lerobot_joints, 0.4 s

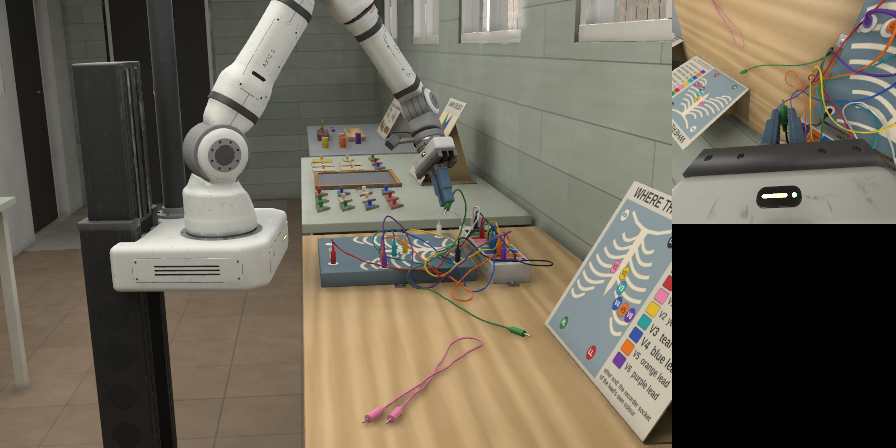R joints -29 28 116 -47 50 37, 520 110 987, 23 -52 -82, -39 73 -57, 11. Torso joints 542. Base. Camera 410 -1461 1312, -8 97 -23, 100 7 -3
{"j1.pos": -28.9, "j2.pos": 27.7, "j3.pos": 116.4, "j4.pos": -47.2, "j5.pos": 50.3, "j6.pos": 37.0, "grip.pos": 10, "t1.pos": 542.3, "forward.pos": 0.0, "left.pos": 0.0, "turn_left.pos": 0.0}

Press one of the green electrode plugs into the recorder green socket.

{"j1.pos": -35.9, "j2.pos": 28.4, "j3.pos": 112.8, "j4.pos": -56.2, "j5.pos": 35.9, "j6.pos": 63.2, "grip.pos": 0, "t1.pos": 542.2, "forward.pos": 0.0, "left.pos": 0.0, "turn_left.pos": 0.0}
